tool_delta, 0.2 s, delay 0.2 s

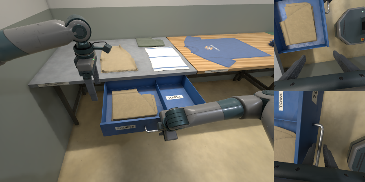R 132 621 373, -5 93 37, 13 38 -92, 28. L -187 374 433, 0 100 0, 13 0 -99, 105. Base. Head -7 41. Camera 1302, 0 66 75, 100 0 0

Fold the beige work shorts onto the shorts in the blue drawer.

R500503472 L501492502500500500486 B500500500
